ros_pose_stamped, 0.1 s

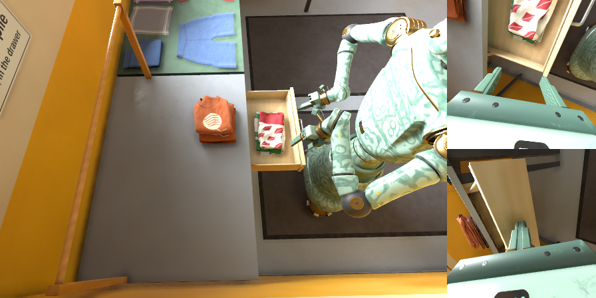R 351 -219 737, 79 0 -61, -61 0 -79, 0. L 425 80 911, 38 1 -93, -93 -1 -38, 80. Base. Camera 755 541 1896, 0 -41 -91, -100 1 -1
right_pose: {position: {x: 0.3507, y: -0.2192, z: 0.7365}, orientation: {x: -0.634, y: 0.636, z: -0.310, w: 0.311}}
right_gripper: {position: 0.0000}
left_pose: {position: {x: 0.4247, y: 0.0796, z: 0.9105}, orientation: {x: -0.698, y: 0.690, z: -0.133, w: 0.140}}
left_gripper: {position: 0.0802}
base: {forward: 0.0000, left: 0.0000, turn_left: 0.000}

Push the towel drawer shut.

right_pose: {position: {x: 0.3639, y: -0.2191, z: 0.7366}, orientation: {x: -0.634, y: 0.637, z: -0.309, w: 0.311}}
left_pose: {position: {x: 0.4246, y: 0.0796, z: 0.9107}, orientation: {x: -0.698, y: 0.690, z: -0.133, w: 0.140}}
base: {forward: 0.0000, left: 0.0001, turn_left: 0.000}
